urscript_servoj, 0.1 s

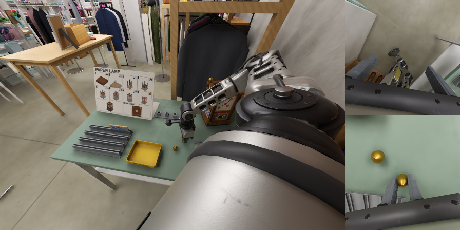R joints 70 82 -116 115 64 -51 -8, 274 -380 28, 0 0 -100, 78 -63 0, 23. L joints 109 105 -85 132 103 -111 81, 240 400 331, 0 0 -100, 79 -62 0, 110. Torso joints 458. Base. Head -50 45. Camera 92 -62 574, 46 -54 -71, -77 -64 0
servoj([1.2256, 1.4393, -2.0241, 2.0101, 1.1140, -0.8918, -0.1422]) # right
rq_move(202) # right
servoj([1.9078, 1.8262, -1.4874, 2.3039, 1.7916, -1.9294, 1.4186]) # left
rq_move(0) # left
set_torso([0.458])
set_base([0.000, 0.000, 0.0000])
set_head([-0.8718, 0.7838])

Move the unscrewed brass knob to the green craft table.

servoj([1.1957, 1.4083, -2.0336, 1.9758, 1.0938, -0.8537, -0.1247]) # right
rq_move(255) # right
set_base([0.000, 0.000, 0.0001])
set_head([-0.8689, 0.7842])
